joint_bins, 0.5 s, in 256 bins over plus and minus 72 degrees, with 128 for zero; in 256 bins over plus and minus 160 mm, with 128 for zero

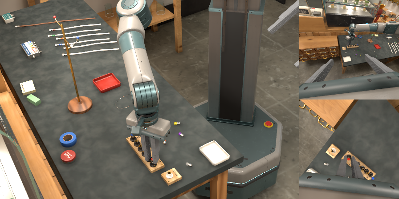R joints 71 9 -83 35 -104 76 -140, 786 -152 847, 0 0 -100, -23 -97 0, 18. L joints 52 44 -21 109 -90 89 2, 624 215 1206, 28 -68 -68, -77 -58 26, 128. Torso joints 817. Camera 1711 186 1898, -73 -26 -64, -27 96 -8

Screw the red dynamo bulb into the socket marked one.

128 128 128 127 128 128 127 35 128 128 128 128 128 128 128 255 128
